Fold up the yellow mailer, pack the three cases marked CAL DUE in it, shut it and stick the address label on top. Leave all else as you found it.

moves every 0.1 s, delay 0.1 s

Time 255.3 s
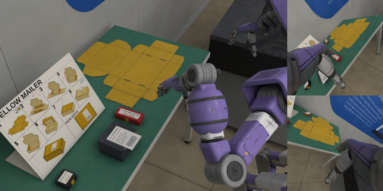C544 R602689517500600500436500576096t515488623i521606624m504606625r487607622e662641560 L528698450500600500565500424096t515512623i521394624m504394625r487393622e558698376

hold
R500497500e496503501 L500497500
R500490499e491505504 L500490500e496498505
R500483500e490502505 L500482500e494494508
R500476500e491497503 L500476500e494487507
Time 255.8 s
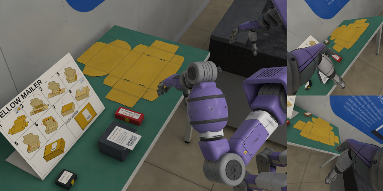C544 R602685517500600500436500576096t515488623i521606624m504606625r487607622e660643560 L528695450500600500564500424096t515512623i521394624m504394625r487393622e557698377

R501473500501500500500e492493501 L500473500500500500500e494482507
R500475500e495490500 L500475500e495482505
R499479500e497489500 L500479500e497484504
R500483500e497491500 L500482500e498486504
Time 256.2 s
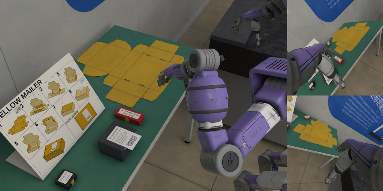C544 R602674517500600500436500576096t515488623i521606624m504606625r487607622e657639561 L528684450500600501564501424096t515512623i521394624m504394625r487393622e554690380

R500485500499500500500e497492501 L500485500e499487504
Re497499502 L500494501e501495503
Le500500503
hold
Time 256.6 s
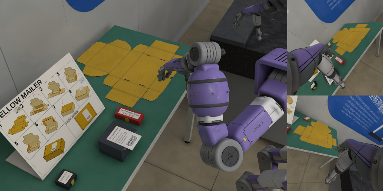C544 R602670517500600499435501576096t515488623i521606624m504606625r487607622e656637561 L528679450500600500564500424096t515512623i521394624m504394625r487393622e554685382

hold
R500499500
hold
B503497506
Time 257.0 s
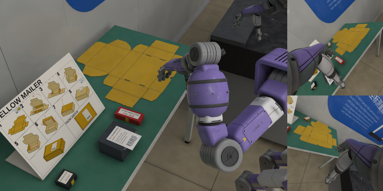C544 R602670517500600499435500576096t515488623i521606624m504606625r487607622e655637561 L528679450500600500564500424096t515512623i521394624m504394625r487393622e554686382

B510491519
B518485536
L500500503499500500500 B526479550
B532474561
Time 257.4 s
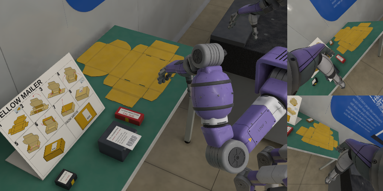C544 R597669519500600500430500571096t515488623i521606624m504606625r487607622e649637566 L528679447500600501570501429096t515512623i521394624m504394625r487393622e558686382

B535472565
B535472565
B531475559
B527478552
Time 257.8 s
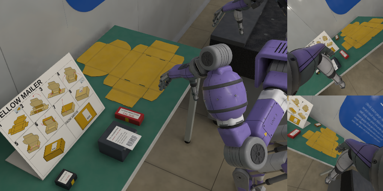C544 R583670526500600499417500556096t515488623i521606624m504606625r487607622e625637581 L530679441500600500583500444096t515512623i521394624m504394625r487393622e572686383

B519484537
B510492521
hold
hold
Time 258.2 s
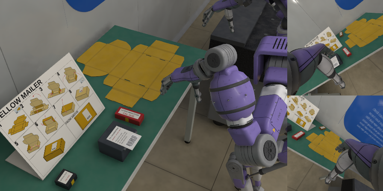C544 R575670528500600499412501547096t515488623i521606624m504606625r487607622e609637588 L531679438500600500588500452096t515512623i521394624m504394625r487393622e580686384

hold
hold
hold
hold
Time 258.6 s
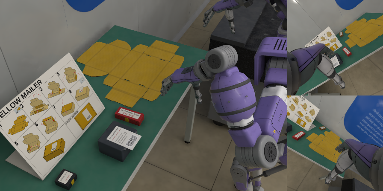C544 R575670527500600500412500548096t515488623i521606624m504606625r487607622e609637588 L531679437500600500588500452096t515512623i521394624m504394625r487393622e580686384

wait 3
L499500500
L497501499501499500500
L491503497504499499500e499507503
L484507495506498498500e497512506
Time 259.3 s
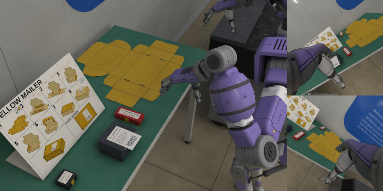C544 R575670527500600500412500548096t515488623i521606624m504606625r487607622e609637588 L530680437500600501588500453096t515512623i521394624m504394625r487393622e580686384

L477510495508497497500e496516508
L471515495510496497500e494520512
L466522496512496496500e492525516
L461530499512496495500e489527521
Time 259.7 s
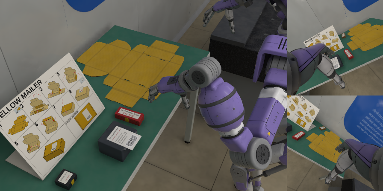C544 R575670527500600500412500548096t515488623i521606624m504606625r487607622e609637588 L519685435505599515590502457096t515512623i521394624m504394625r487393622e578693388

L457537506511497494500e485527526
L455544516510498494500e481526532
L455550527509500493500e478524539
L456553540506503493500e475520544
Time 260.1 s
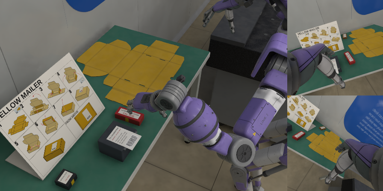C544 R575670527500600500412500548096t515488623i521606624m504606625r487607622e609637588 L500702440514594532592499461096t515512623i521394624m504394625r487393622e571704399

L460553552502506494500e473514548
L465551564499508495500e472508552
L472543570496510498500e473501553
L478536573493512500500
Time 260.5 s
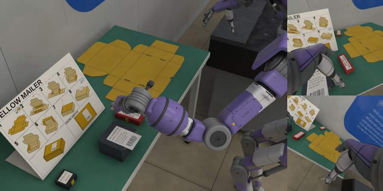C544 R575670527500600500412500548096t515488623i521606624m504606625r487607622e609637588 L484725464528591532587491451096t515512623i521394624m504394625r487393622e559709420

L483527570490513502500
L487519565488513504500
L490511557486513506500
L491505549486512507500
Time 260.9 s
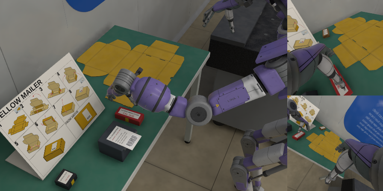C544 R575670527500600500412500548096t515488623i521606624m504606625r487607622e609637588 L477736493530595511575483436096t515512623i521394624m504394625r487393622e548704443

L492500538487511508500e490478533
L494497529488509508500e492480526
L494496520490507506500e496483520
L495496513493505505500e497488515
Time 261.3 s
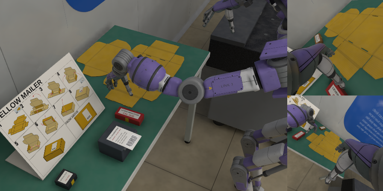C544 R575670527500600500412500548096t515488623i521606624m504606625r487607622e609637588 L474736507521597488567477429096t515512623i521394624m504394625r487393622e543694459

L497497507496503503500
L499498503
hold
L500500500500500501500
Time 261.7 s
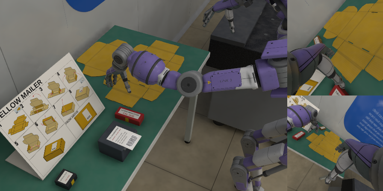C544 R575670527500600500412500548096t515488623i521606624m504606625r487607622e609637588 L473735510517597482565475428096t515512623i521394624m504394625r487393622e542690463

hold
hold
R500501500499500500500
R499502499497501499500
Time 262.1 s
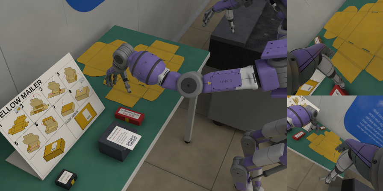C544 R575670527500600499412500548096t515488623i521606624m504606625r487607622e609637588 L473735510516597482565476428096t515512623i521394624m504394625r487393622e542691463

R497504497494501497500
R495506496490502495500
R494507495486503493500e502513508
R492508494482504492500e504517511
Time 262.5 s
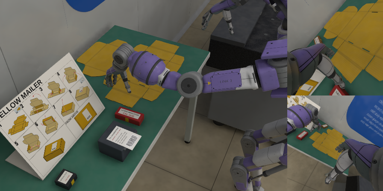C544 R574672525506599487414511549096t515488623i521606624m504606625r487607622e609640589 L473735510516597482565476428096t515512623i521394624m504394625r487393622e542691463

R490509493478506491500e504523512
R487509493474508490500e506526512
R484508494470510489500e509528514
R480507497467512488500e510534514
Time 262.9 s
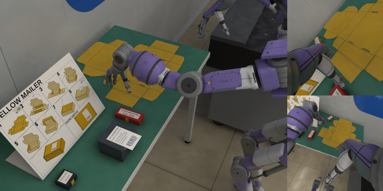C544 R569675520517586452423542548096t515488623i521606624m504606625r487607622e611649594 L473735510516597482565476428096t515512623i521394624m504394625r487393622e542691463

R475505502465515488500e512536513
R468504509462519487500e516538513
R463504518460523487500e521538513
R457508532458528487500e525540512
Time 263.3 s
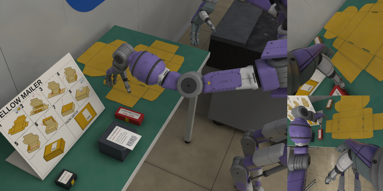C544 R557675521512543411445578531096t515488623i521606624m504606625r487607622e616665600 L473735510516597482565476428096t515512623i521394624m504394625r487393622e542691463

R454514548459532487500e528540510
R452523566459537487500e532539509
R454535585460541487500e536537507
R460547607458547486500e539536504
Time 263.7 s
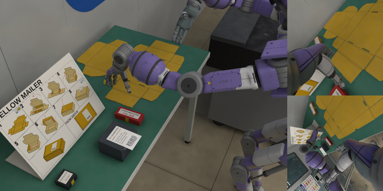C544 R534681545465485407471595496096t515488623i521606624m504606625r487607622e628682604 L473735510516597482565476428096t515512623i521394624m504394625r487393622e542691463

R472552620455551485500e539532501
R484547619450552486500e532526498
R491535608445549489500e521522496
R494520584443540494500e509517494
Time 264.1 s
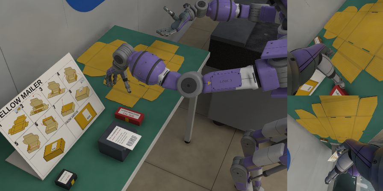C544 R521700599412456481470581450096t515488623i521606624m504606625r487607622e643696605 L473735510516597482565476428096t515512623i521394624m504394625r487393622e542691463

R493511561441532498500e499514492
R491507542442526501500e492511491
R490510530440522502500
R489515519439518502500
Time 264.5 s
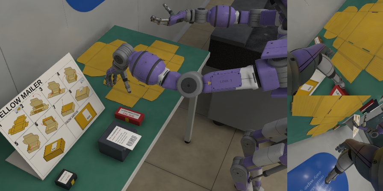C544 R519707627420478555441521422096t515488623i521606624m504606625r487607622e644702602 L473735510516597482565476428096t515512623i521394624m504394625r487393622e542691463

R489520509440515501500 L500500500
R489523501441514500500
R490528496441514498500e483507489
R490531492442514495500e480507487
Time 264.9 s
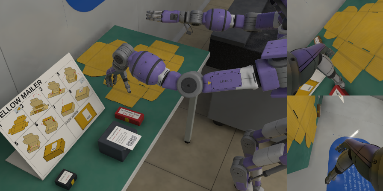C544 R515720632436539566424458451096t515488623i521606624m504606625r487607622e637706597 L473735510516597482565476428096t515512623i521394624m504394625r487393622e542691463

R492532491447514491500
R495527495457514487500
R499521500469511483500e473489492
R504514504480508481500e474486493
